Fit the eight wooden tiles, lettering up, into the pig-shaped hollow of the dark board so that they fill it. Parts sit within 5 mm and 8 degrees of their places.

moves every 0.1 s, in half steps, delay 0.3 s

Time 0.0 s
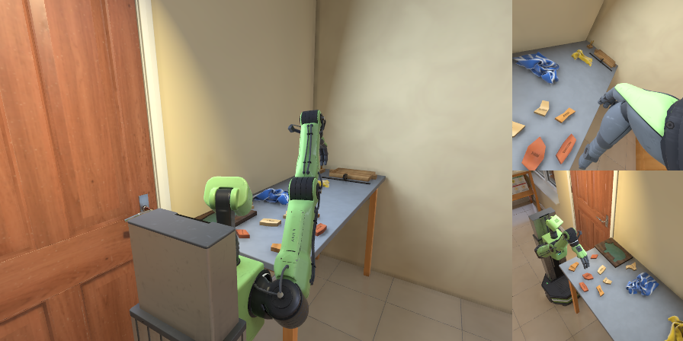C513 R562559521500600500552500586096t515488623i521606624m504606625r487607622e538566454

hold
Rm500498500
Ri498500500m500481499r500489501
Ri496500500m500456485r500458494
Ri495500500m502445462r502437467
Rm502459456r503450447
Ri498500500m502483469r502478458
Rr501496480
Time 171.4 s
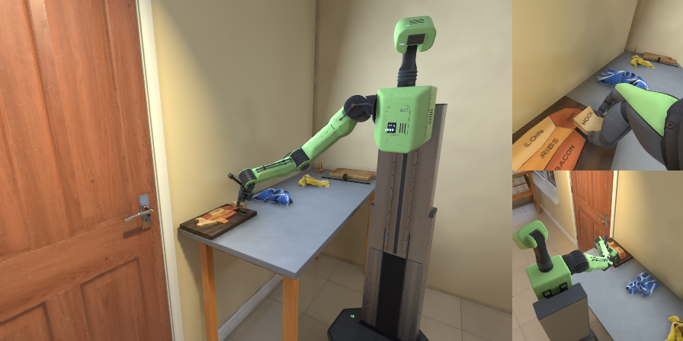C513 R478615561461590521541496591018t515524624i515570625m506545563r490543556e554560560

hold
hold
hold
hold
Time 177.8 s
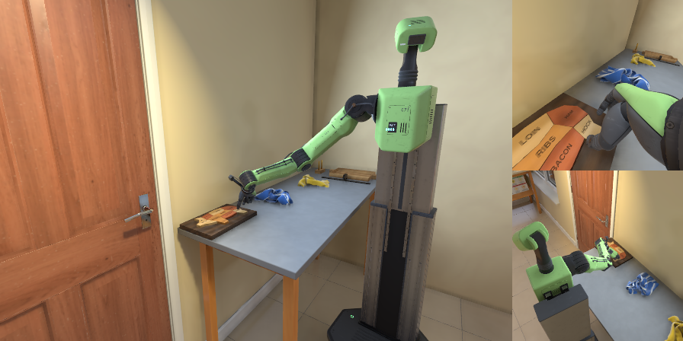C513 R479618563462590520542498591029t515516624i515578625m506544574r490540566e553561558

R481428402484496505500i501516498
R482430405484496505500t500491499
R484436416484496505500i500503499
R490450437487498506500t500499500
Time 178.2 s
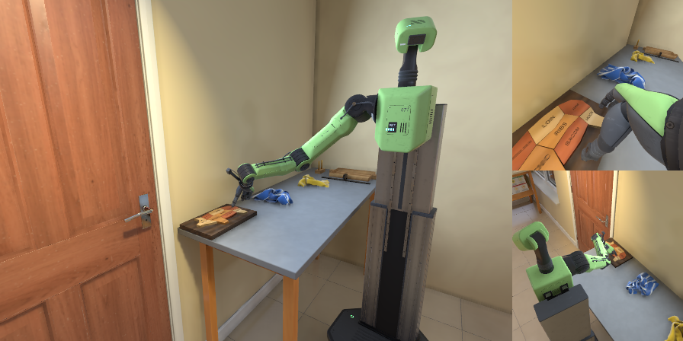C513 R476608550459590513541506591064t515493624i515600625m506544574r490540566e551560554

R493466458490498503500
R497482478
hold
hold
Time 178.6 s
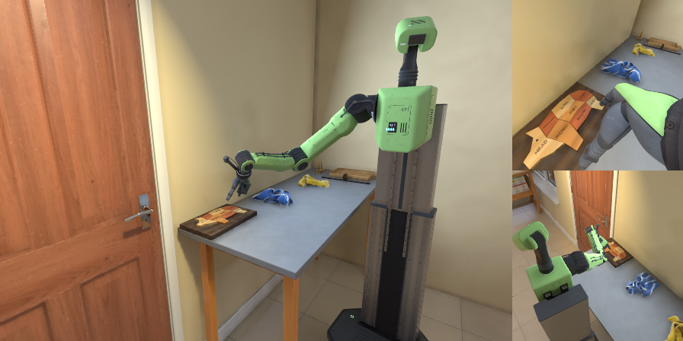C513 R474596534455589503538516591072t515488623i515605624m506544574r490540566e548557546

hold
hold
hold
hold
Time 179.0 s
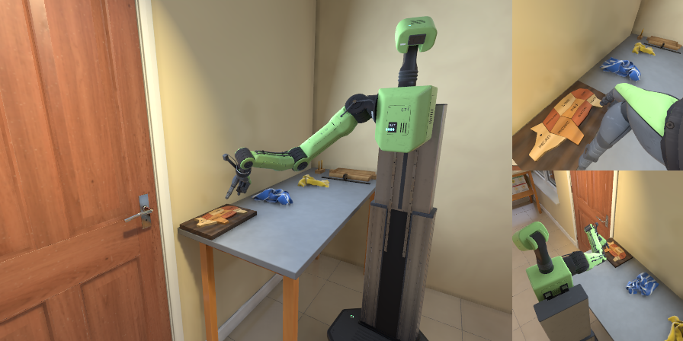C513 R473594532455590501538517591072t515488623i515606624m506544574r490540566e547557545

hold
hold
hold
hold
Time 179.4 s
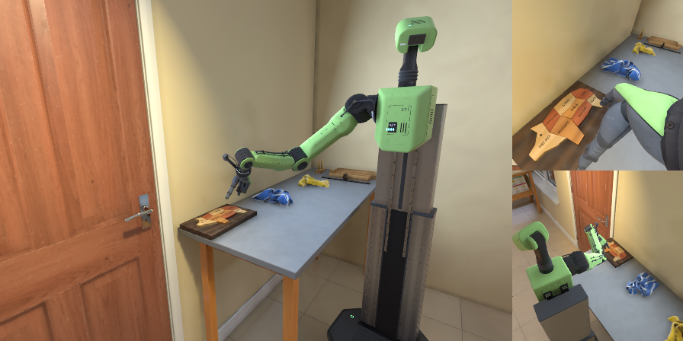C513 R473594532455590501538517591072t515488623i515606624m506544574r490540566e547557545

hold
hold
hold
hold
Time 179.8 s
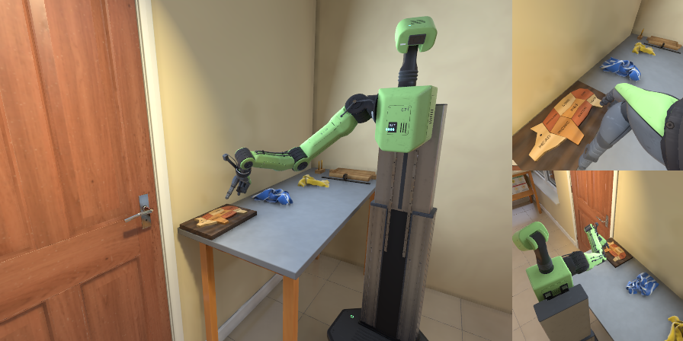C513 R473594532455590501538517591072t515488623i515606624m506544574r490540566e547557545

done
